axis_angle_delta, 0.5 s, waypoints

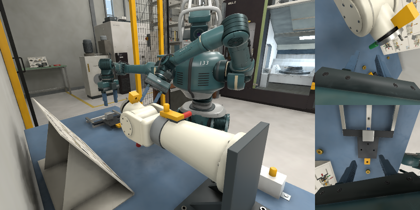R 330 -400 146, 1 0 -100, -100 6 0, 62. L 385 -113 196, 60 -22 -77, 36 -78 51, 44. Base. Camera 969 290 417, -81 -49 -32, -50 86 -4

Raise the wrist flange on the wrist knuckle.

right position: -1.5 -5.8 -5.2; rotation: -0.01 0.01 -1.00 15.3
left position: 1.1 -4.7 -4.9; rotation: 0.54 -0.78 -0.31 20.9
base: 0.0 0.0 0.0
